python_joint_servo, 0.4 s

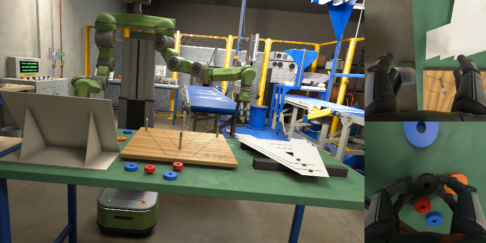R joints 0 -9 41 66 138 123 83, 484 -196 22, 0 0 -100, 58 81 0, 52, tips 18 -34 147, 18 34 147, -18 34 147, -18 -34 147. L joints 60 42 28 27 139 120 -102, 376 711 152, 0 0 -100, 100 -2 0, 126, tips 18 74 147, 18 -74 147, -18 -74 147, -18 74 147. Torso joints 825. Base. Camera 1782 347 402, -98 1 -21, -1 100 8
right.servo_j([0.002, -0.154, 0.722, 1.157, 2.404, 2.140, 1.453])
right.gripper.move(0.052)
right.move_thumb(0.018, -0.034, 0.147)
right.move_index(0.018, 0.034, 0.147)
right.move_middle(-0.018, 0.034, 0.147)
right.move_ring(-0.018, -0.034, 0.147)
left.servo_j([1.049, 0.733, 0.491, 0.474, 2.427, 2.095, -1.782])
left.gripper.move(0.126)
left.move_thumb(0.018, 0.074, 0.147)
left.move_index(0.018, -0.074, 0.147)
left.move_middle(-0.018, -0.074, 0.147)
left.move_ring(-0.018, 0.074, 0.147)
torso.move(0.825)
base.move(0.000, 0.000, 0.000)

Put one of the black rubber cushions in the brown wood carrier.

right.servo_j([0.003, -0.143, 0.693, 1.151, 2.426, 2.100, 1.474])
left.servo_j([1.048, 0.734, 0.490, 0.473, 2.426, 2.094, -1.781])
